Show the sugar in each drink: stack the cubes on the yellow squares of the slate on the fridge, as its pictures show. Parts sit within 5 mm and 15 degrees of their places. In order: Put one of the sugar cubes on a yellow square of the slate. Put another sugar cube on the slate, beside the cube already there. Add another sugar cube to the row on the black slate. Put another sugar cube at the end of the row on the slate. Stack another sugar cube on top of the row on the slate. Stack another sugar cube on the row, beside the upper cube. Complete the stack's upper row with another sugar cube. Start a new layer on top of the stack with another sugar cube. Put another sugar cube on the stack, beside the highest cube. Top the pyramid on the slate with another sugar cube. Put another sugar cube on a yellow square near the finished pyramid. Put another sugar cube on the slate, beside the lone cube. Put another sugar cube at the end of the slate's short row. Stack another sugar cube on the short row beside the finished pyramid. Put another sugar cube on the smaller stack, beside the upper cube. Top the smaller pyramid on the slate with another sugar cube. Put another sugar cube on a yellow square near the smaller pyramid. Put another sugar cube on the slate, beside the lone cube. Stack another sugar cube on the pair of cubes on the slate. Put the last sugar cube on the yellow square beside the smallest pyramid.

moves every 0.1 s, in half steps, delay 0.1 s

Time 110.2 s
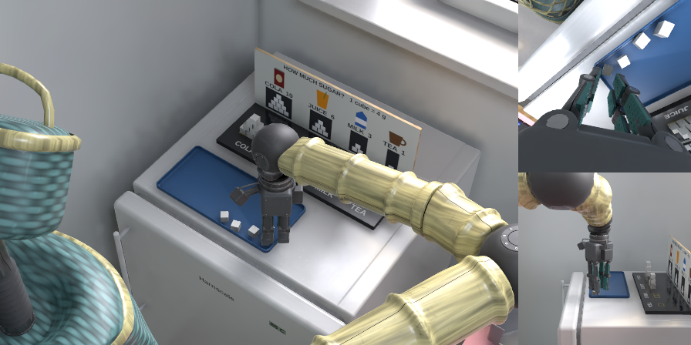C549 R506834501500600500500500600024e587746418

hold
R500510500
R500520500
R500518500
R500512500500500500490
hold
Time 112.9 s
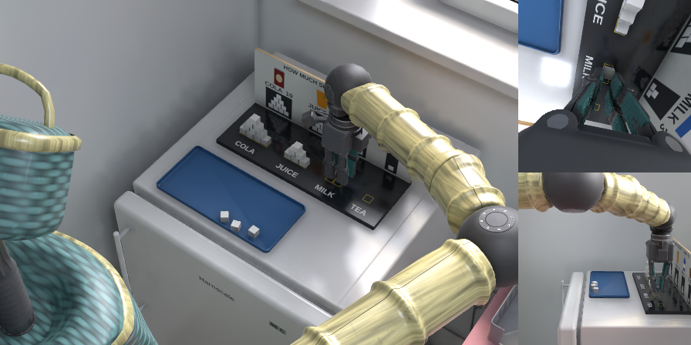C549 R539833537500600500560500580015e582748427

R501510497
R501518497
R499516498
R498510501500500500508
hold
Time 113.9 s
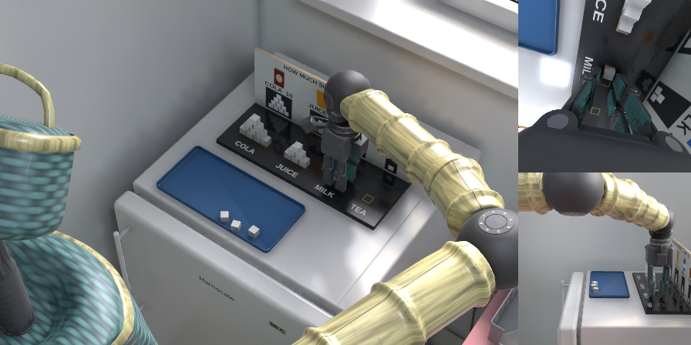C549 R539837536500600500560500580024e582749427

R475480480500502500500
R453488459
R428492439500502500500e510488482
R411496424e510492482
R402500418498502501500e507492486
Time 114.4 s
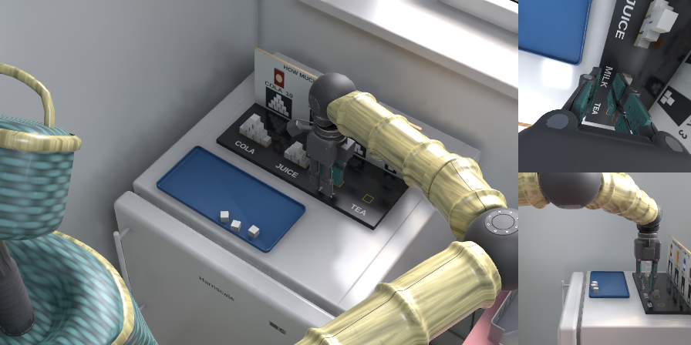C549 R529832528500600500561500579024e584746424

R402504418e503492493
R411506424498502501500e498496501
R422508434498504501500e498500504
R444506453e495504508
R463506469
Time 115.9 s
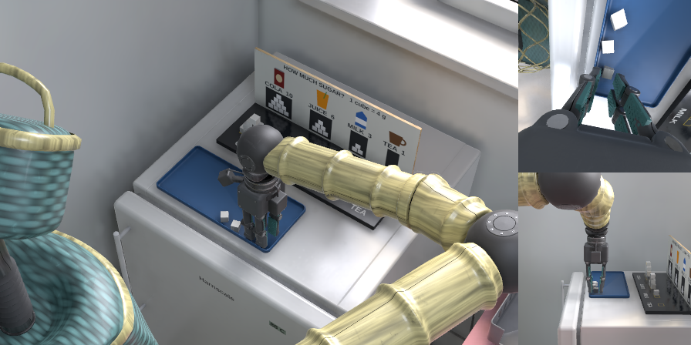C549 R499838503500600500564500577024e584746424

hold
R500500500499500498490
hold
R498500501500500500500
hold
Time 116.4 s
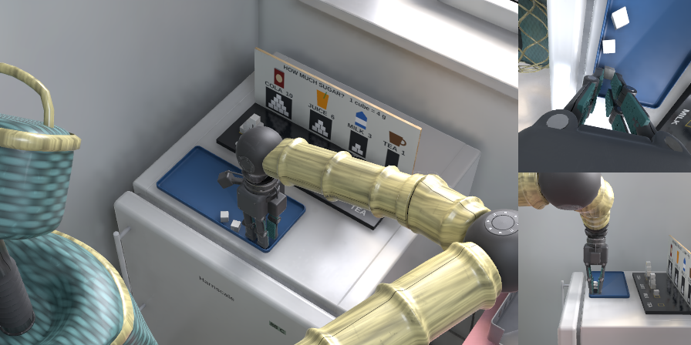C549 R499838503500600499564500577015e583746425

R500496500
R500482500
R502468503
R519470514
R540480529500498500500
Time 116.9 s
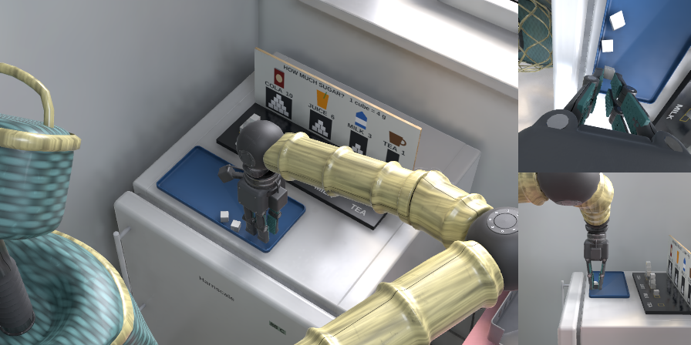C549 R499834503500600500564500577015e584744424

R561486544e509500485
R576488556500498500500e507504488
R584490560e506508491
R584492560502496499500
R583496559
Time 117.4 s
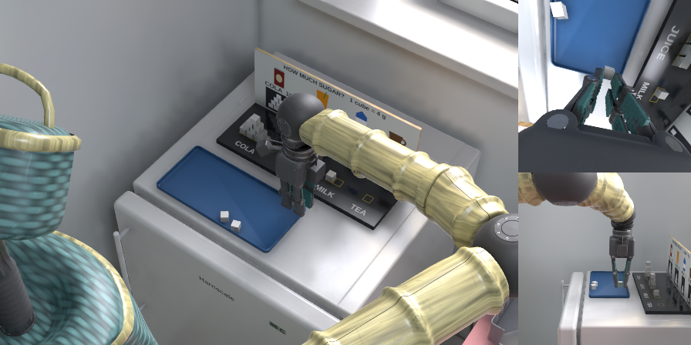C549 R519831517500600499562501578015e585744421

R580498558502498499500
R575500554502498499500
R566504548
R549504535
R531504523502498499500
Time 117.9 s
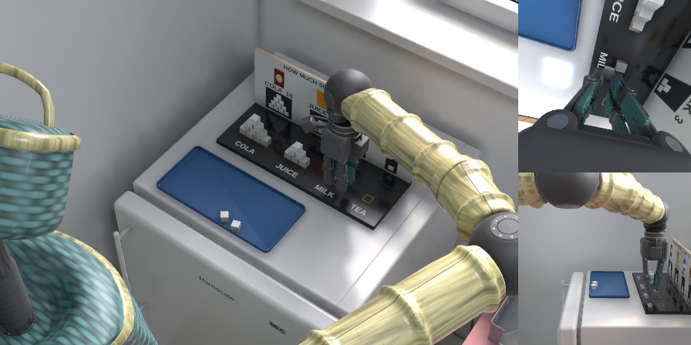C549 R539831531500600500561501579015e584746423

R515504512
R505502504
hold
hold
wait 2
R500510500
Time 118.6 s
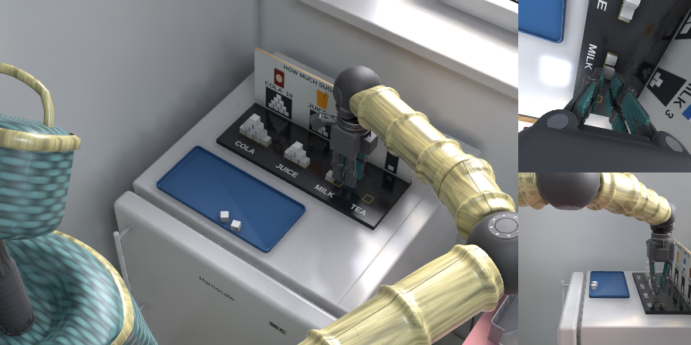C549 R543832534500600500560500580015e584746424

R500518500
R500520500
R498518501
R497512499e499512503
R499508498500500500508e502512499
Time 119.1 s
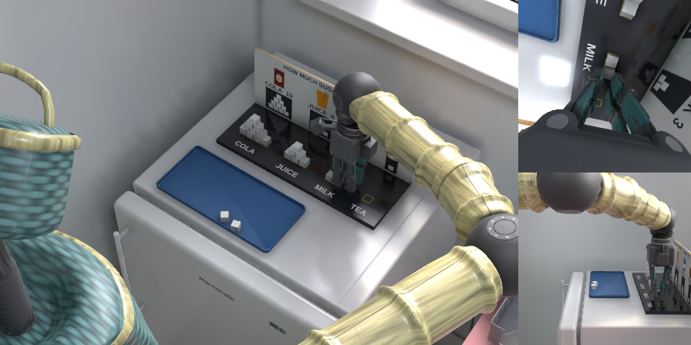C549 R543836534500600500560500580015e584748424

hold
hold
R498500501
R498498501
R500486500
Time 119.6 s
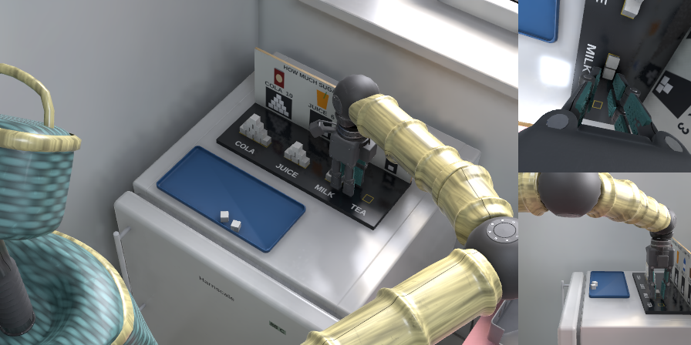C549 R543837533500600500560500580024e584750424

R496476498
R475478487500496500500
R451488475497492499500
R427494464499488498500
R407496455500484500500
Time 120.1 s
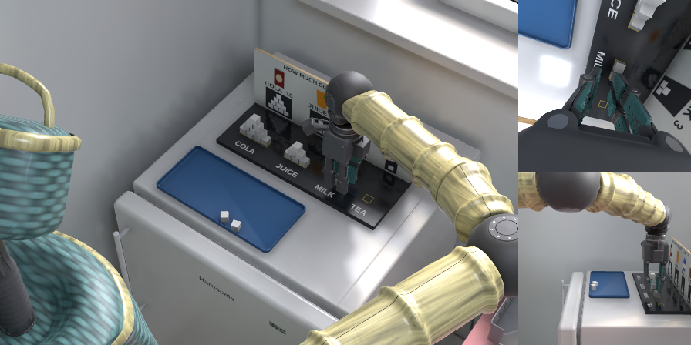C549 R537833531500600500558500582024e584747423

R401498449498482501500e498498504
R401500449498482501500
R399504450498484501500
R401506452498484501500
R410506455498484501500
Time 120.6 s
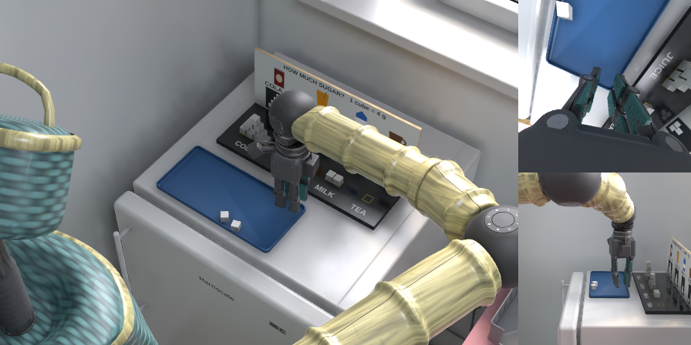C549 R511832518501600500544500590024e582745426

R420506461498486501500e485506524
R441506471500490500500
R464506480500492500500
R482504490
R491502496
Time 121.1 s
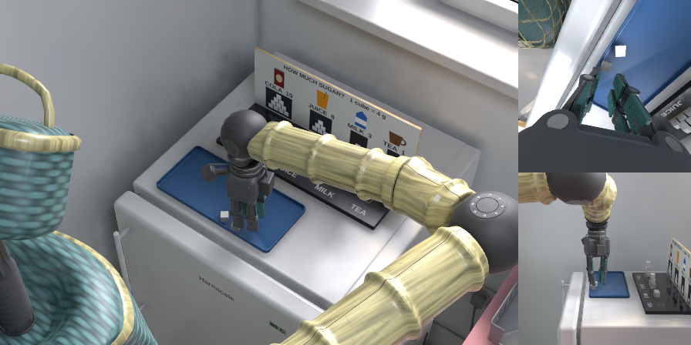C549 R492834508501600500533499594024e579744431

R497502499
hold
hold
hold
R500510500
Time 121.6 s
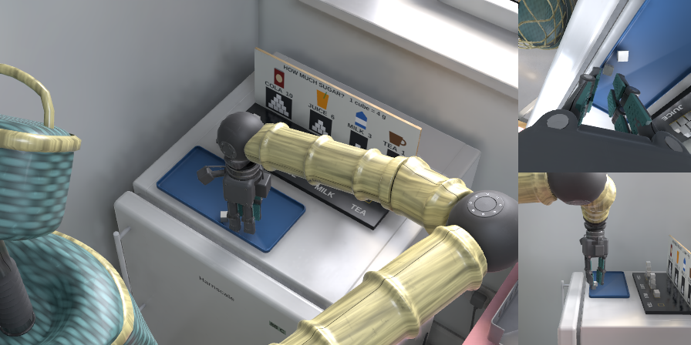C549 R491834508501600500533500595024e578745432

R500520500
R500520500
R500512500
R498506501
hold
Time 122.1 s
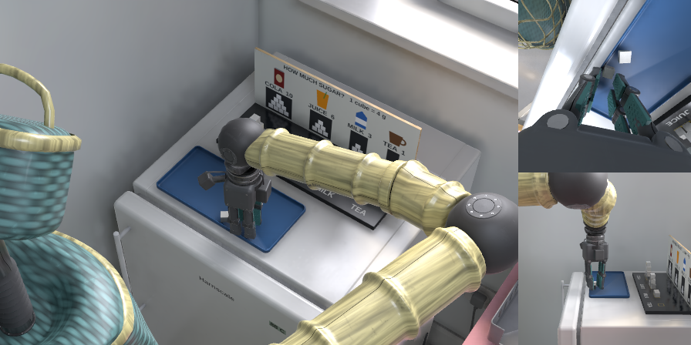C549 R491838508501600500533500595024e578747432

hold
R500498500500502500490
hold
hold
hold
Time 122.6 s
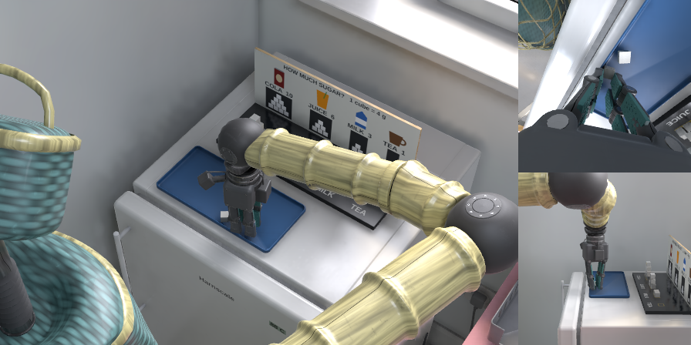C549 R491838508501600500533500594015e578747433

R500498500
R500482500
R503468501
R521468510500504500500
R545478526500508500500
R571482540500512500500e517498475
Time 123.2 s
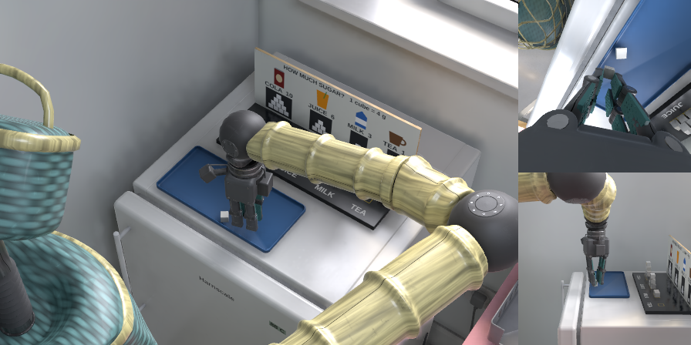C549 R492834508500600500534500594015e579744431

R588482548500514500500e517504475
R594484551500516500500
R593486552500518500500
R594490554502518499500
R594494554502516499500
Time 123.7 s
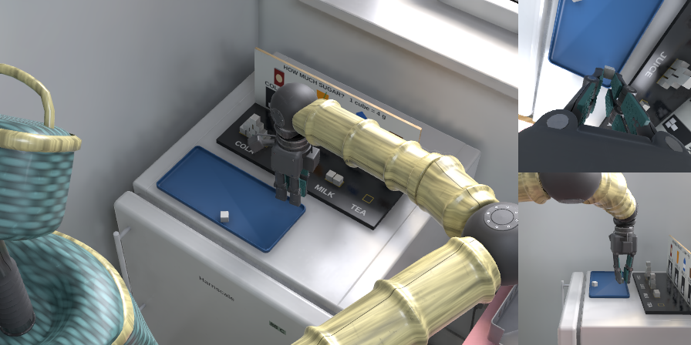C549 R516829522500600499547501588015e583743425

R588500548502516499500
R576502541502514499500e501514502
R555502531502510499500
R533504519502506499500
R514504510
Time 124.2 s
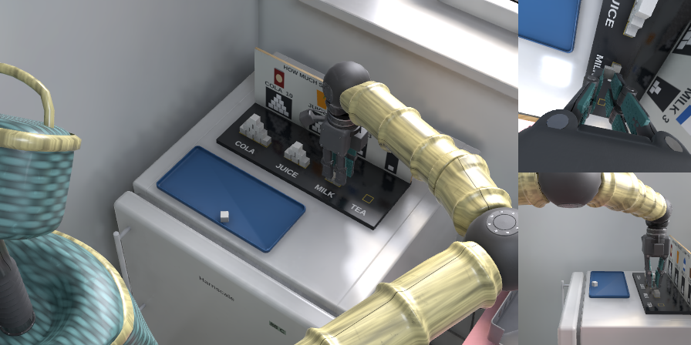C549 R539829534499600500559501581015e583746425

R503502505
R501500502
hold
R500500500
hold
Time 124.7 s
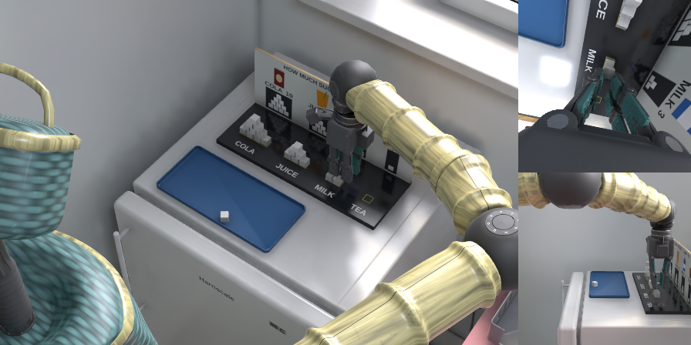C549 R541829535500600500560500580015e583746425

hold
hold
R499510498
R499518498500502500500
R500516500
R500508500500500500508
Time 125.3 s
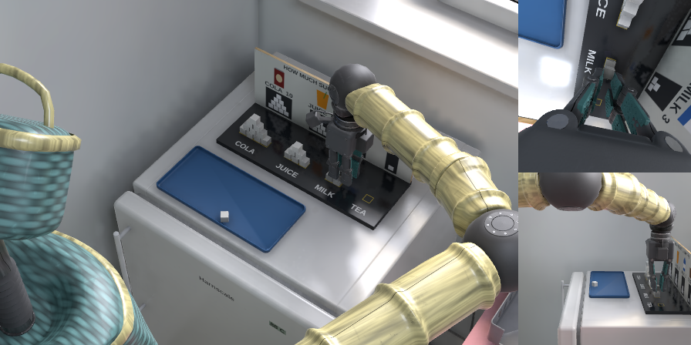C549 R541832535500600500560500580015e583747425

hold
hold
R500502500
R500498500
R498486501
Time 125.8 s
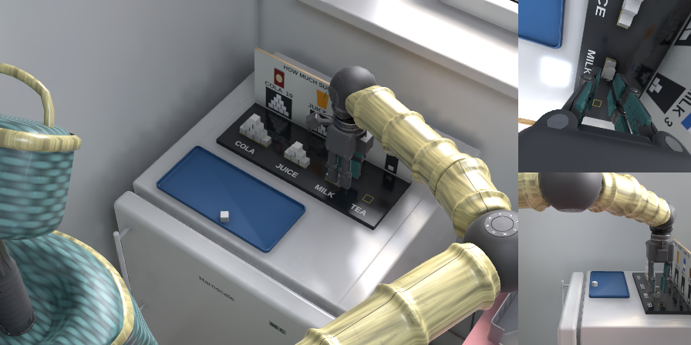C549 R541833535500600500560500580024e583748425

R494476499
R475480490499492498500
R449490480499482498500
R421498472500472500500
R402500465498466501500
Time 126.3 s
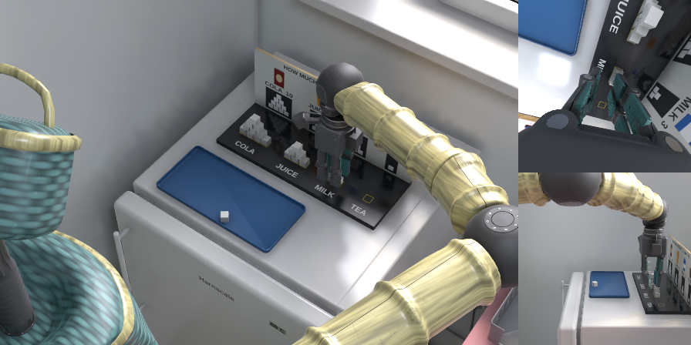C549 R533829532501600500553500585024e583745425

R394504461498466501500e491504515
R393508462498464501500
R393512462498464501500
R395512462500464500500
R399514465500466500500
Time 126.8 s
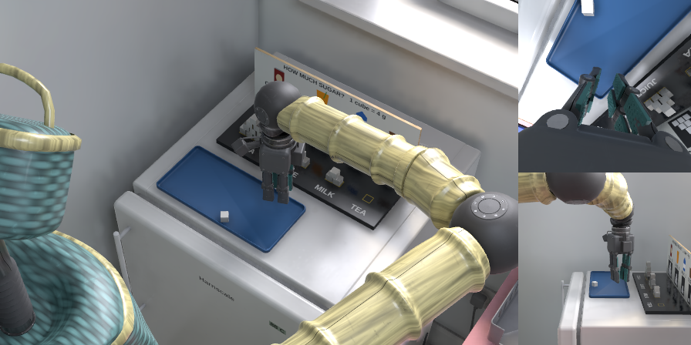C549 R504831522501600500521500598024e579744431

R415514471498472501500
R439514479498480501500e481514526
R460510485498486501500
R479506492
R492502498501498502500
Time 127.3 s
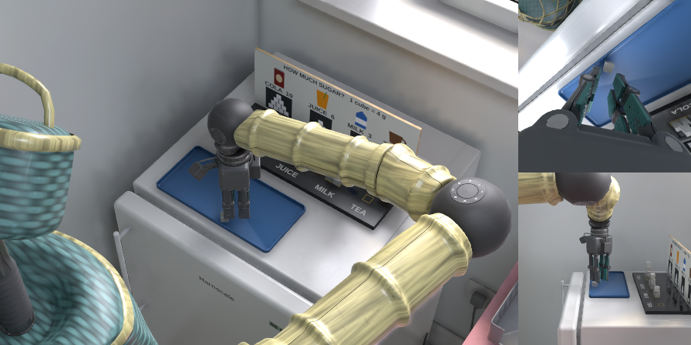C549 R486834515501600500500500600024e574746439

R497502499
hold
hold
hold
R500510500
R500520500
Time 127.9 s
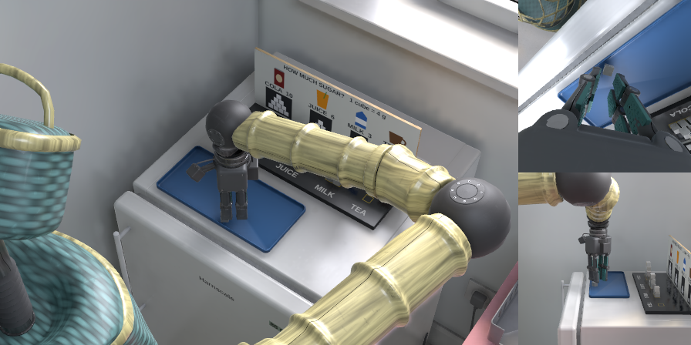C549 R485834515500600500500500600024e573746439

R500520500
R500514500500500500490
hold
R500502500
hold
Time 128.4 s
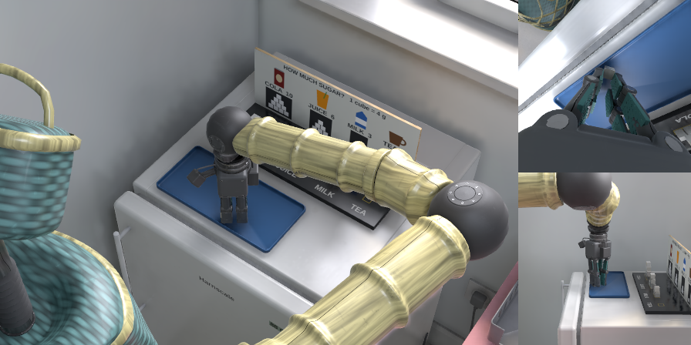C549 R485838515500600500500500600015e573748439

R500498500
R500482500
R503468501500502500500
R525472503500508500500
R554484506500514500500
R584492508500522500500
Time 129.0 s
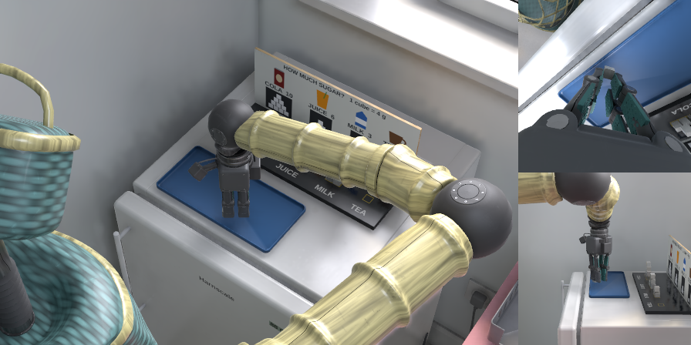C549 R486834516500600500501500600015e574745437

R605494512500526500500e540502444
R615492512500528500500e539504442
R615494512500530500500e533504448
R612496512500530500500e528502454
R610500513500528500500e524504459
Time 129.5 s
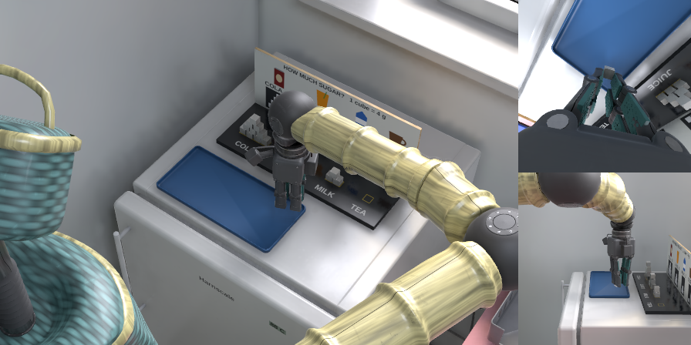C549 R513832518500600500524500597015e584745423

R611502514501530497500e520504464
R610502513501530497500
R602502511500526500500
R590502511500524500500
R565504509501518497500
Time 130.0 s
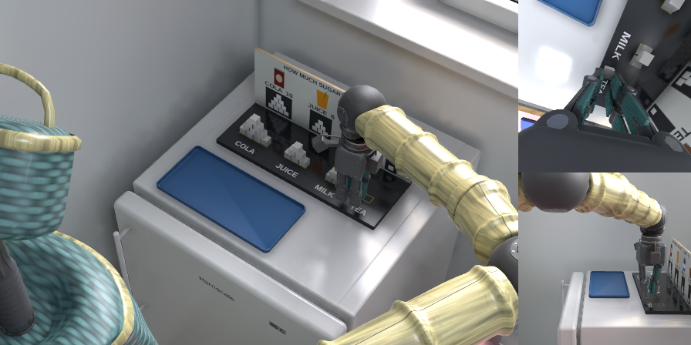C549 R547832522499600499552501585015e590746413

R539504506501510497500
R518502503502504499500
R507502500
hold
hold
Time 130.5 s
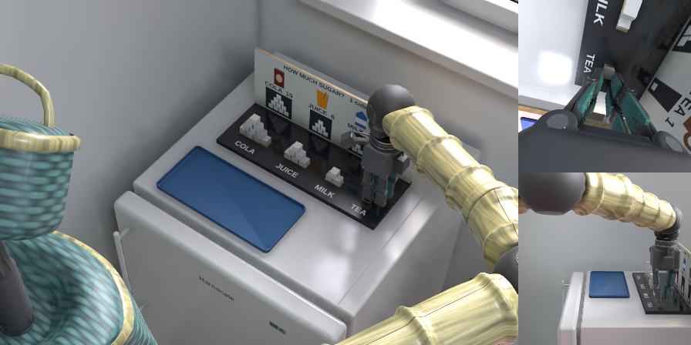C549 R557833523500600500560500580015e591747410

R498498501
hold
hold
hold
R500510500500502500500
R500518500
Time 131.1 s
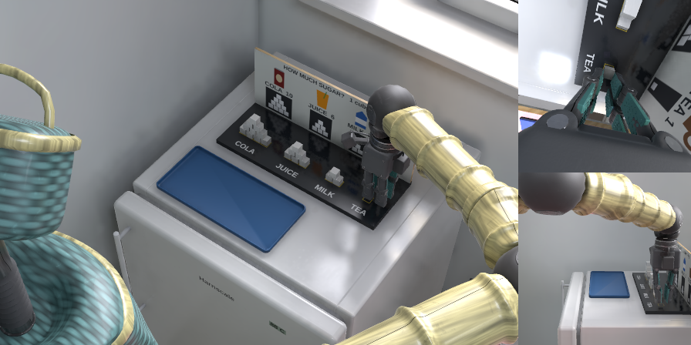C549 R557833523500600500560500580015e591747410

R500516500
R500508500500500500508
hold
R499502498
hold
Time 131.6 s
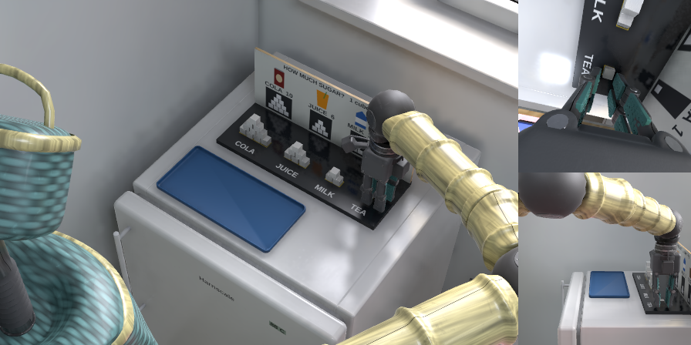C549 R557837523500600500560500580024e591749411

R500496500
R498482501
R494468499500500500503
R479454490e502482492
R459440481500500500511e503474486
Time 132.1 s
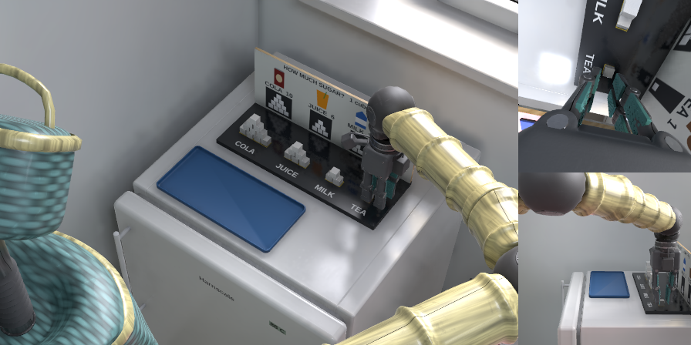C549 R557834523500600500560500580024e591747410

R437426472e499462491
R422420464499500498508e498454489
R416428461e496458493
R415438459498500501500e495464496
R416452461
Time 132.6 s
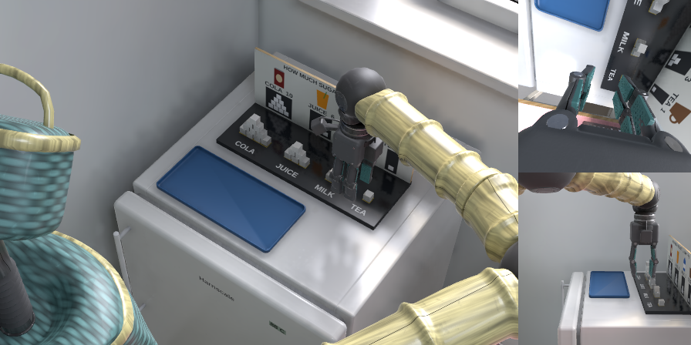C549 R540814515501600501560499580043e591737407

R418466460
R422478464
R430490469498500501503
R451498479
R470502486
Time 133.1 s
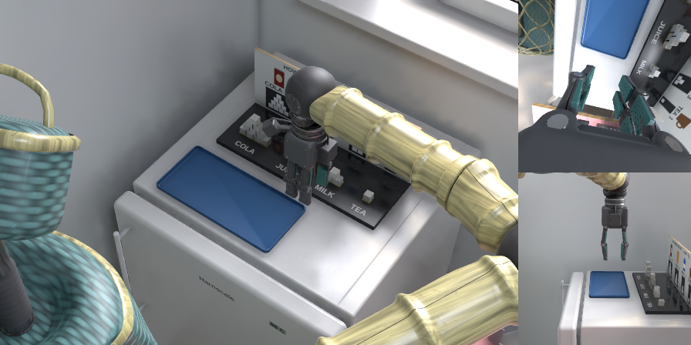C549 R518805504501600500560499580046e589729408

R483504492
hold
hold
hold
hold
